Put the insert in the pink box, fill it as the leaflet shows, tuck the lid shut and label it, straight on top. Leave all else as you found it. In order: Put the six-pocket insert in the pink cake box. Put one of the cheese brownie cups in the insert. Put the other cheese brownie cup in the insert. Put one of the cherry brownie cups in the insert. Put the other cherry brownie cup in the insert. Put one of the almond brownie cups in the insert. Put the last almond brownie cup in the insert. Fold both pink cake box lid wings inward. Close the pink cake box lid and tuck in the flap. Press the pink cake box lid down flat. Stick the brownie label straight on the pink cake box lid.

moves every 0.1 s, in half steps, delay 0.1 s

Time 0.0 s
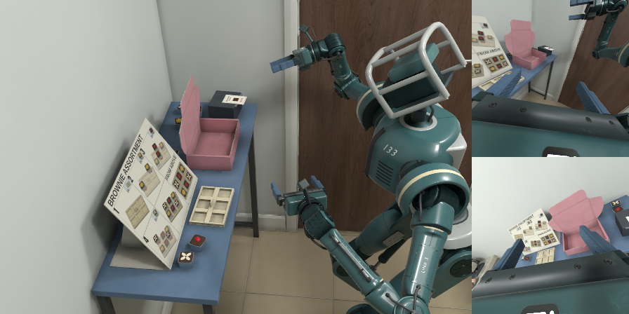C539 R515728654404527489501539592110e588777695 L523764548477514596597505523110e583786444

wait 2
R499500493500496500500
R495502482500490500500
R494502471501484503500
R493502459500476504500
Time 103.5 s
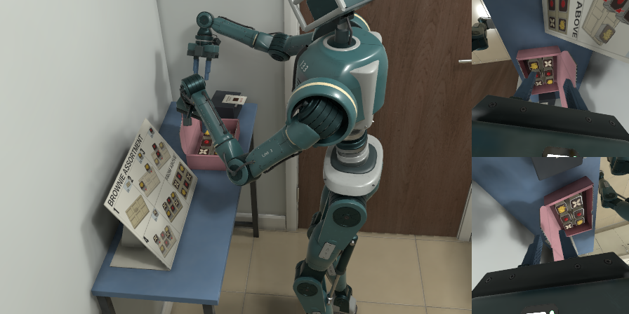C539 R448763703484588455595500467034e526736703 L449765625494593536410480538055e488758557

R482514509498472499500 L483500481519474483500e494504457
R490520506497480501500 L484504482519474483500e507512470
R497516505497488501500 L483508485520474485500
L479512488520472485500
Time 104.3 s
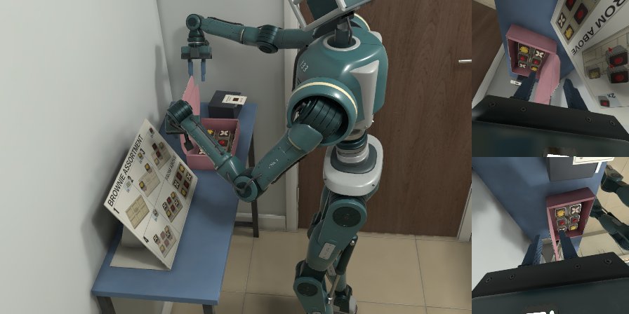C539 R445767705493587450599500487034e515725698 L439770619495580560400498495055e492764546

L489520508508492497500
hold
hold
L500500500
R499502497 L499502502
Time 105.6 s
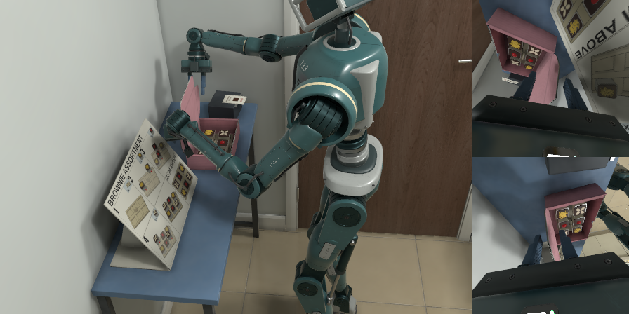C539 R444777698492587451599500485034e517734695 L436780628495577564400501491055e495765551

hold
R500498500500500500492 L501500498499500502492
hold
R502500501500500500492 L500500500500500500492
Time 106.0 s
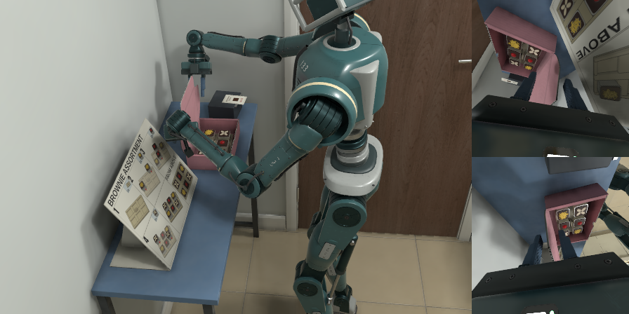C539 R444779697492587451599500485028e517734695 L436781629494577564400500491050e495765551

hold
R500500500500500500492 L500500500500500500492
hold
R500500500500500500495 L500500500500500500492
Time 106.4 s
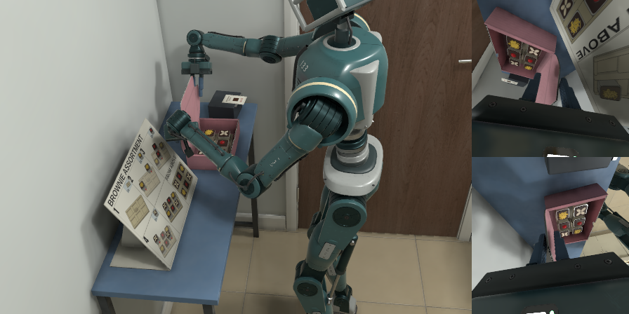C539 R444779697492587451599500485012e517734695 L436781629494577564400500491034e495765551

hold
R500500500500500500497 L500500500500500500492
hold
L500500500500500500492
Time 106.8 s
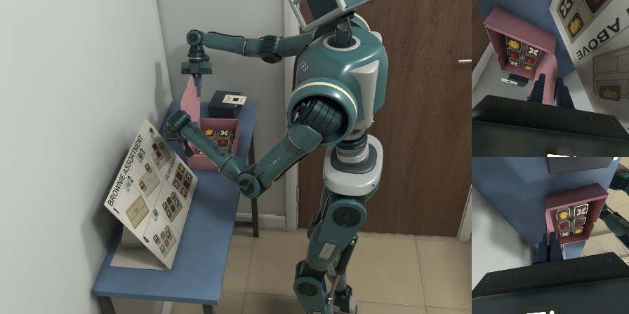C539 R444779697492587451599500485002e517734695 L436781629494577564400500491018e495765551

hold
L500500500500500500496
hold
L498500499500500500497
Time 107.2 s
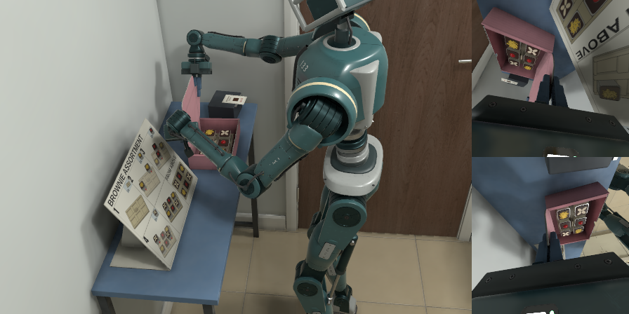C539 R444779697492587451599500485002e518734695 L436781629495577564400500491004e495765551

hold
hold
hold
R504502497500516500500
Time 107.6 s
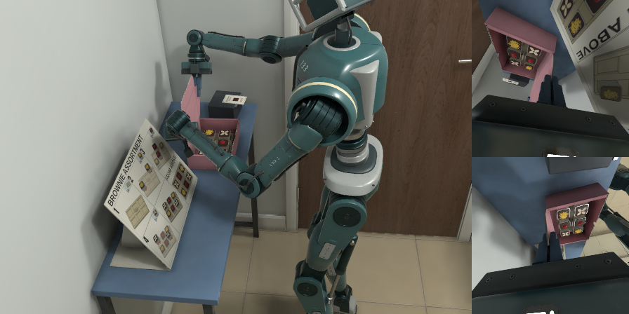C539 R444779697492587451599500485002e518734695 L437781629496577564400501492002e495765551

R508502497500530500500 L500500500499496502500
R511502496500536500500
R511502496500536500500 L502500501500492500500
R510500494498536499500 L505500503500480500500
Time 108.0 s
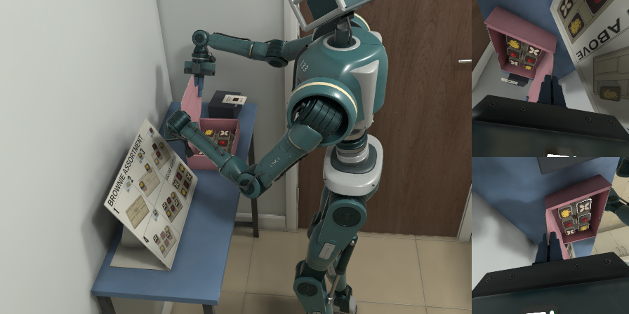C539 R445779697483587453594501467002e525741698 L436781629494577564400500491002e495765551

R507500494498536499500 L511500505500470500500
R508500493498536499500 L514498504500466500500
R508500493500536500500 L514498507500464500500
R506500492500536500500 L514498509500464500500
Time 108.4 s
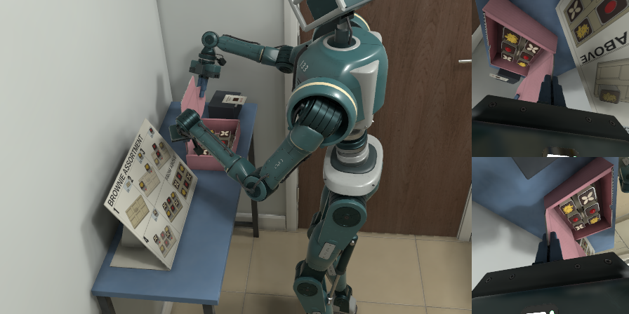C539 R447779696471586459582500443002e533748699 L438781629482577561404500472002e501769551

R506500492500536500500 L515498510500464500500
R505500489500534500500 L513498510500464500500
R505500489500534500500 L513498510500466500500
R503500488500536500500 L514498513500466500500
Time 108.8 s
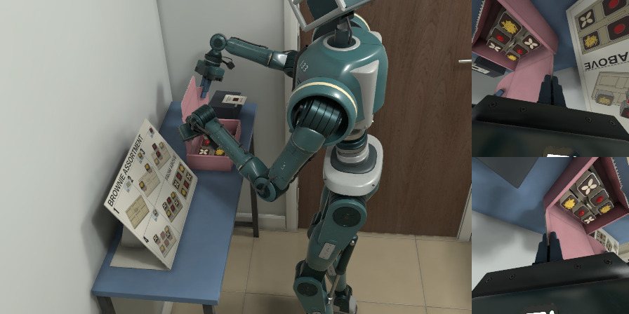C539 R448779696461586468564500423002e540754699 L441781630466577554416500446002e509772555

R503500488500536500500 L513498515502466501500e516504514
R502500487500534500500 L513498515502466501500e501500507
R502500486500534500500 L510498516500468500500e495496506
R501500485500534500500 L509498518500468500500e494494513
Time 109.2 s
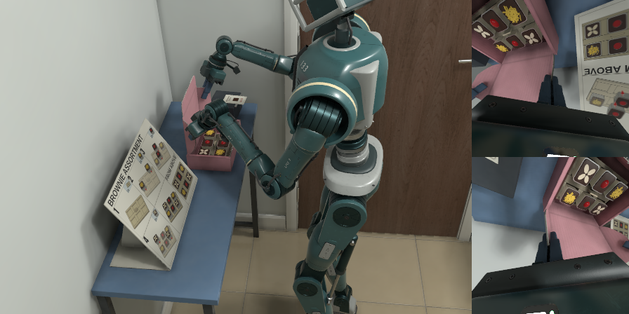C539 R449779694454586480541500409002e545758697 L443781632452577542433500425002e513773558

R501500485500534500500 L511498519502468501500e492492516
R500500482500534500500e504512486 L511498519502468501500e489490519
R500500482500534500500 L510498520502468501500e485486522
R500500482500532500500 L508498521502470501500e484484525
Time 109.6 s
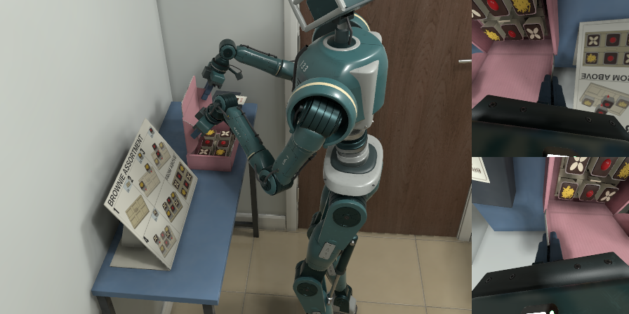C539 R450779693450587493514500401002e547761694 L444781634443577528456500410002e511771561

R498500481500532500500 L508498521502470501500e484482530
R498500481499532502500 L509498522501470503500e493484534
R500500480499530506500 L511498523502472505500e496484531
R506500478499528511500 L514500522504474511500e496486522
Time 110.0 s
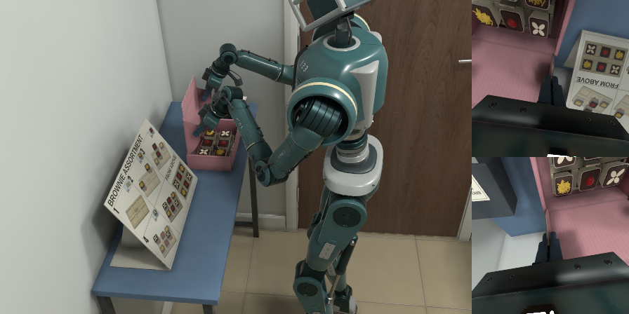C539 R450779691450586507487500401002e546764689 L445781636437577511482500402002e509768567

R510502478501524516500 L517504519506476516500e501494516
R517508479501514525500 L523510517506486525500e504504497
R523512480502504532500 L527514513505498531500e500512476
R525514481503498535500 L529516509505504536500e505516467
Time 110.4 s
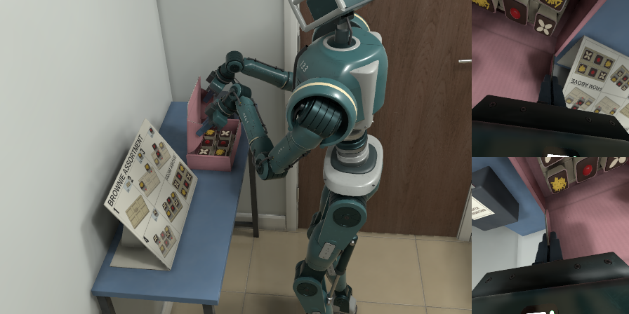C539 R453780690442580519466498406002e553769684 L448783638427568499504502400002e509767570

R525516481505494536500 L528518507505508536500
R525518481506492534500 L527520508503510535500
R524518482507490532500 L527522508501512536500
R521520483507490532500 L525524508499514535500e516516475
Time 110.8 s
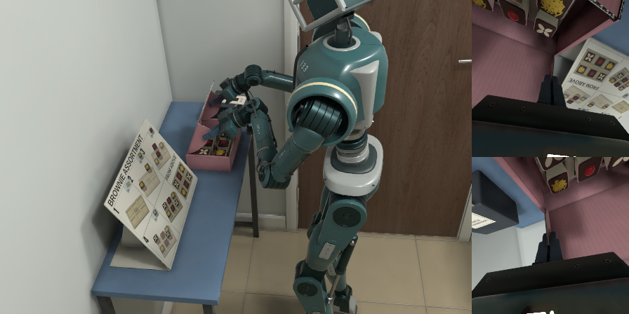C539 R459783689424561522467494406002e572774681 L453787637412547501503507400002e511771563

R519522483509490533500 L522524504496516536500e515514474
R517522482509488533500 L522524504494518535500e505508476
R517522484509488528500 L522524506494518532500
R510514483505492518500 L515516510495514520500
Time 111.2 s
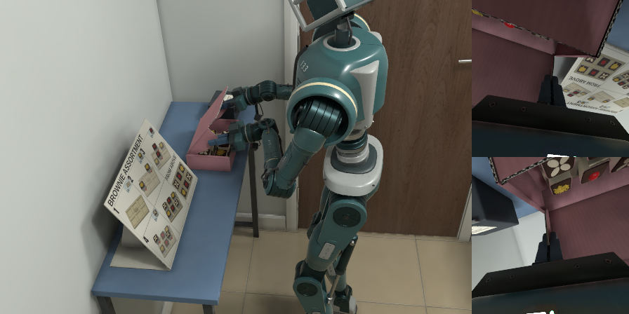C539 R463787688412541523472493404002e588774674 L456791636404526507495508400002e514774557

R503506484
hold
L505500513496506500500
R498502486501494498514
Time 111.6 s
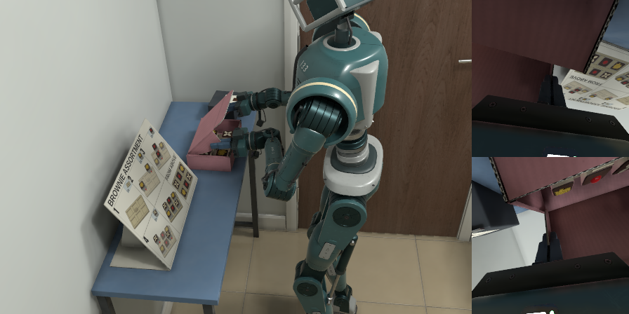C539 R465790688407531522474493404002e591775670 L458794635402515510490506401002e514774555

hold
hold
hold
R502502490498496499500
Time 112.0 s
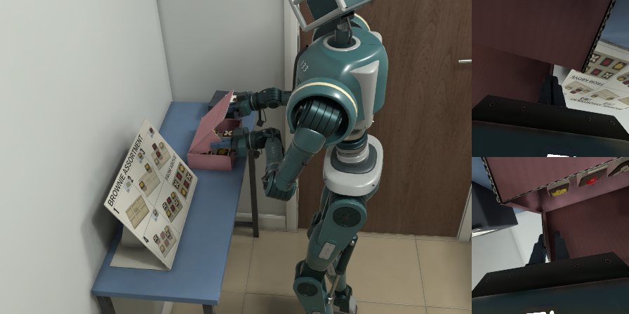C539 R465790687407531522475494403017e591775670 L458794636402515511489505401002e514774555

R527494489
R552486489
R549482494501498489500
R532482502502500477500
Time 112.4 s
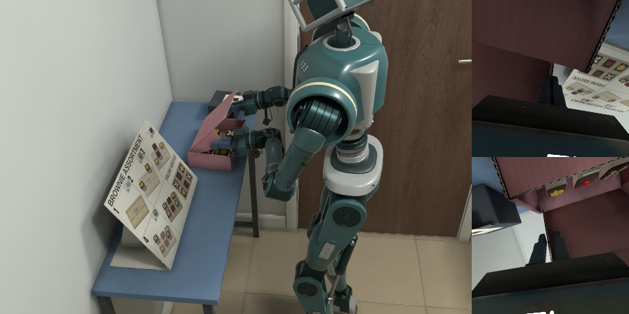C539 R471788687407532521476493403017e597773671 L458793637402515514487506401002e514774555

R522482506504498469500
R523478507506498463500
R526474506505496461500
R524470505505494462500
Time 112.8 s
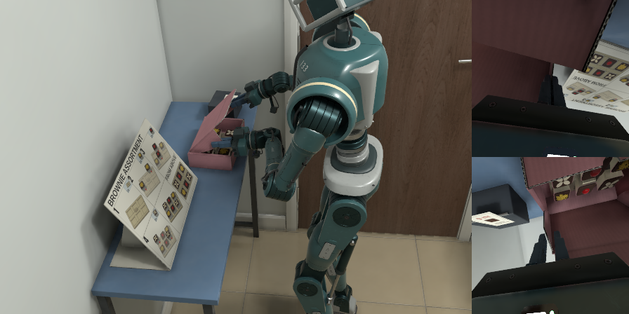C539 R478783687418553521476502403016e598768681 L458794637402515514487505401002e514774555

R519466502506488463500
R514464498506484463500
R511460492506482465500
R506458487506478469500
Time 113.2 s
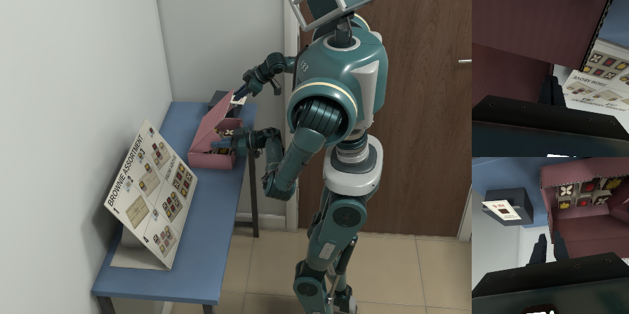C539 R481776687431571518485510402016e588762696 L458794637402515513487504401002e514774555

R497454483507472472500
R491454478508470475503
R484454473508468479500
R478458467505466485503
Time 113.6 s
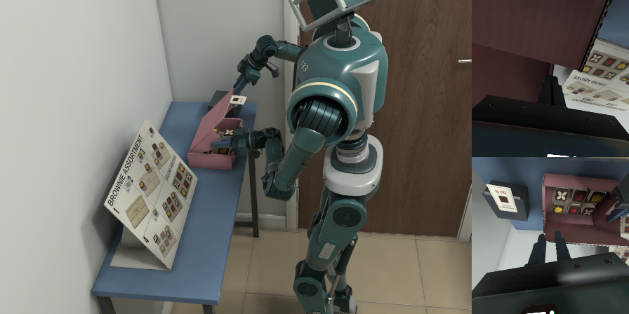C539 R481765683446584509510517402019e572757705 L458794637402515513487504401002e514774555

R472460465505464489500
R471462464504462491500
R468466460505462494500e437466512
R469470459504462495505e442464510
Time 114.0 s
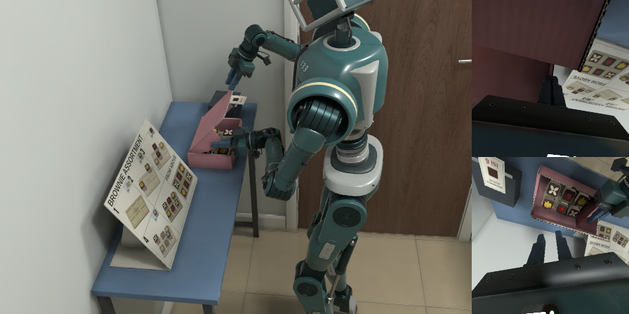C539 R475756675453588498537518409022e556752707 L458794637402515513487504401002e514774555

R469474459504462497500e447476499
R470478457503462499500
R470482457504462502500
R471488458505462504505
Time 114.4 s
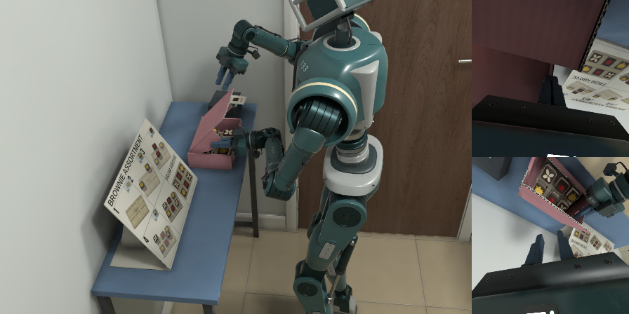C539 R468751666456589488562520424027e544747707 L458794637402515513487504401002e514774555

R474494457504462506500
R476496458504462506500
R479502459504464506500
R481508460503464508504
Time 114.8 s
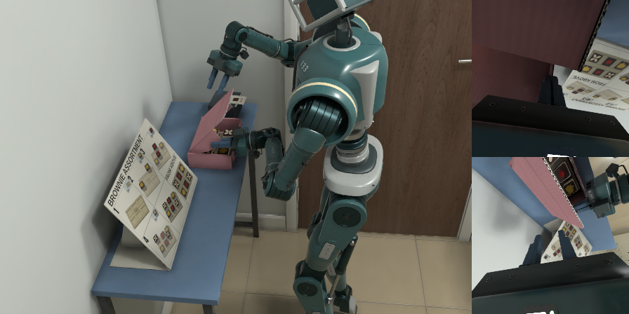C539 R463750657457588479580525445032e537745704 L458794637402515513487504401002e514774555

R485516462501464512500
R489524466502464514500
R496534471502464514500
R498538477501466516500
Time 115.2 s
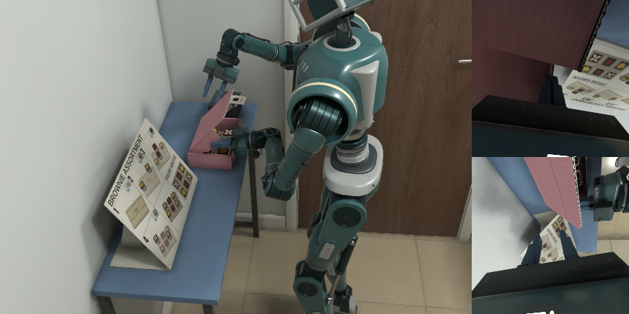C539 R460754649457585469589534469036e536747702 L458794637402515513487504401002e514774555

R501536483501474516500
R502532490500482513500
R502518496498490508500
hold
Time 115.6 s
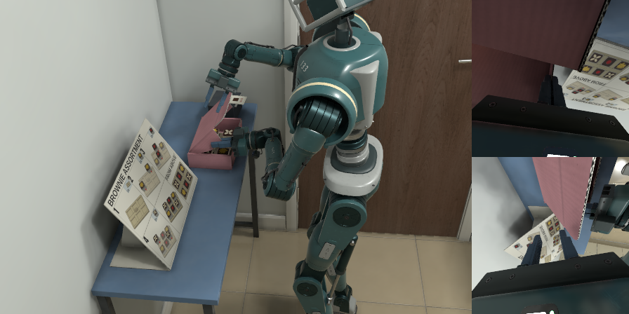C539 R460761646455580462589543485036e541750703 L458794637402515513488504401002e514774555

R500500500
R500500500500500500500
R503502499
R512512497
R523522498500500500503
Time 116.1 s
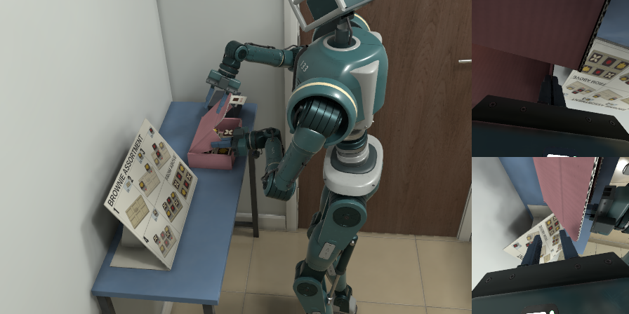C539 R460762646454580461589544486036e543751703 L458794637402515513487504401002e514774555

R528528498
R526532497
R520540496500500496503e524516496
R514546498499500493506e517516492
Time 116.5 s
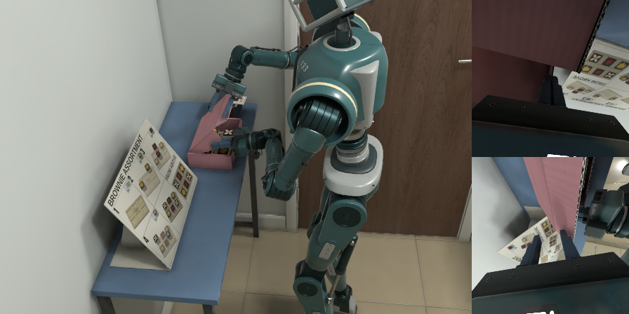C539 R464766645453579461588545486038e548753704 L458794637402514513487504401002e514774555

R505548498501498494500e511514492
R498550499502498492503
R488548501500500491500
R481546502499500493495
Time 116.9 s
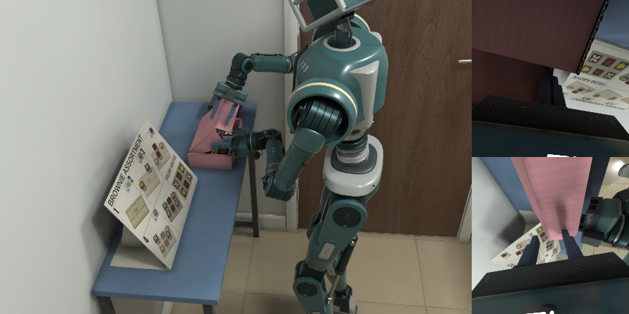C539 R465774645456581461590542486045e551755702 L459794637402513513487503401002e514774555

R477540502501500494500
R474534503500500496492
R476520504501500498492
R480516504
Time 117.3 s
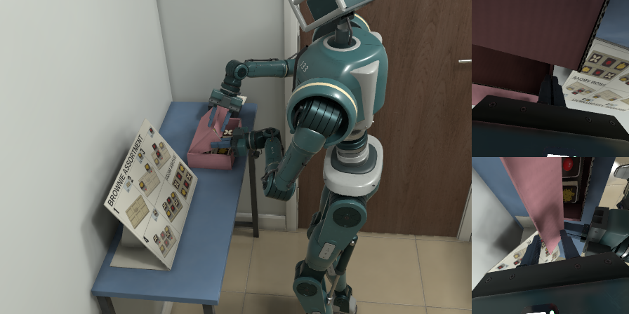C539 R461781645460582460591538486037e548757700 L458794637402515513488504401002e514774555

R490510502503500499496
R497504501
R502504501
hold
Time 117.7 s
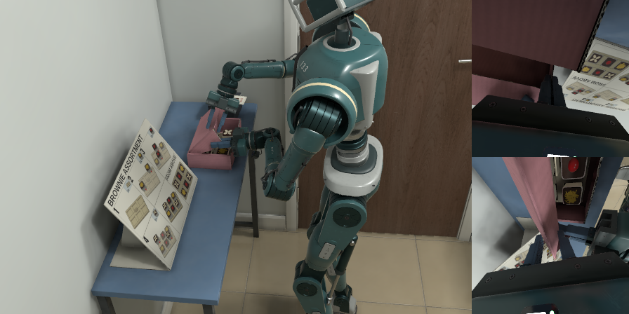C539 R459783646460583460592538486030e547757699 L458794637402515513488504401002e514774555

hold
hold
L502498501499500502514
hold
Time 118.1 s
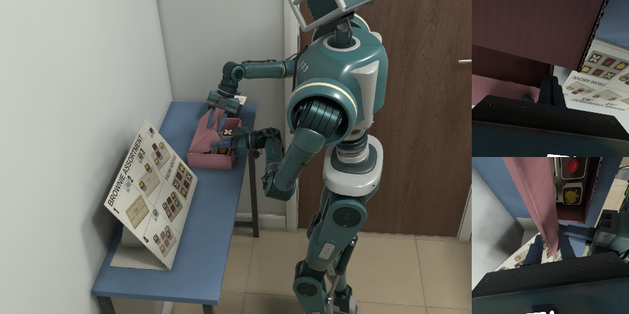C539 R460783646460583460592538486030e547757699 L458794637402515513488504401002e514774555

hold
hold
L512506497
L537514493
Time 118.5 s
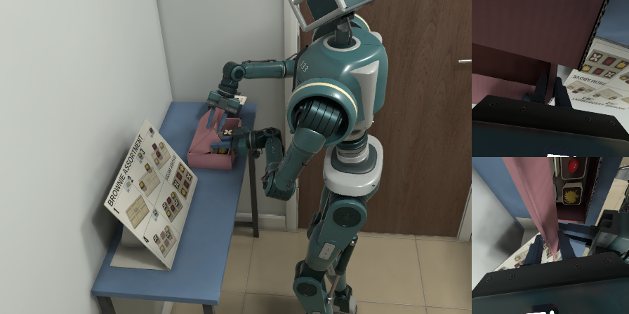C539 R460783646460583460592538486030e547757699 L459793637402514513488503401016e514774556

L545516475
L532508447
R504510500501502507497 L515502432
R514522498503502521496 L504500440
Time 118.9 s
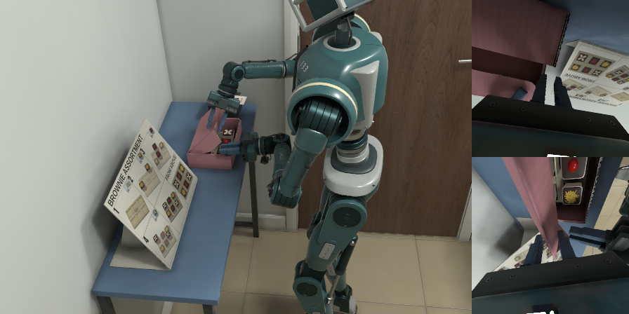C539 R460783646459582460591539486029e547757699 L466796629402515513488503401016e517776549

R524532496502500532500 L499498460
R524534496503500535500 L500498482
R522534495505500536500
R520536496505500536500
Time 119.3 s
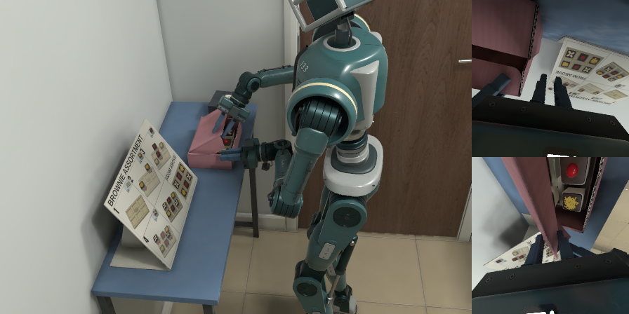C539 R463788645443573463581557487027e560760701 L466795622402514513487503401016e517777540

R518536495505500536500
R517538497504500537500
R518530495
R520518496499500493500
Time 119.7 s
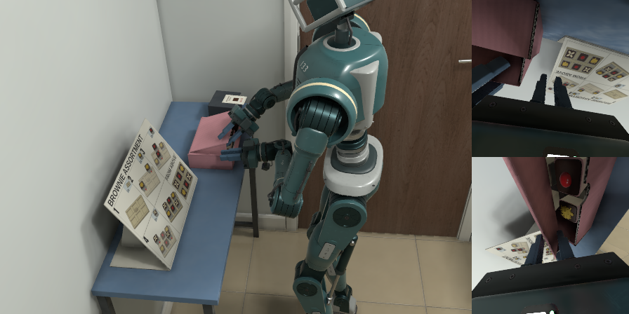C539 R468797645424555466561579490027e575763698 L466795622402514513488503401016e518777540

R519508498497500474506
R516510499496500467500e474490512
R514510498496500471511e477494507
R512508497499500479500e485496504
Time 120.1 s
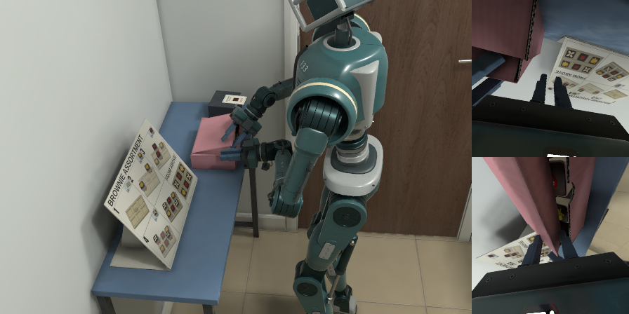C539 R471799644434566464573567488039e574762699 L466795622402514512488503401016e518777540

R512508499500498487506e492498503
R512508497499498488500e496498503
R512512499498500490500e499500502
R507510499
